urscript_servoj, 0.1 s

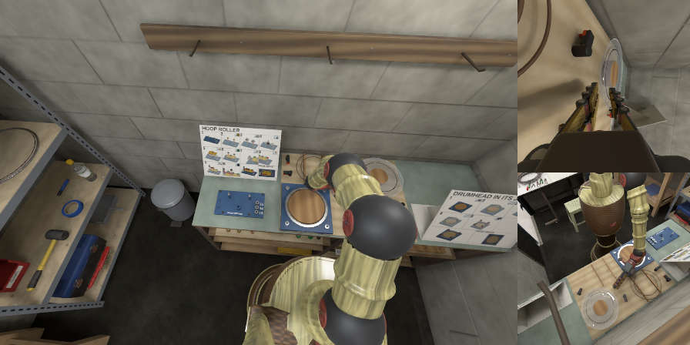R joints -3 42 71 49 -103 61 70, 649 -206 813, 38 -84 -40, 17 -36 92, 22. Torso joints 335. Base. Camera 48 204 1810, 49 9 -87, 17 -98 0
servoj([-0.0484, 0.7350, 1.2354, 0.8514, -1.7975, 1.0662, 1.2274])
rq_move(212)
set_torso([0.335])
set_base([0.000, 0.000, 0.0000])

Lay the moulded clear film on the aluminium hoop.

servoj([-0.0321, 0.7574, 1.2337, 0.8308, -1.8332, 1.0728, 1.2345])
set_base([0.000, 0.000, 0.0001])
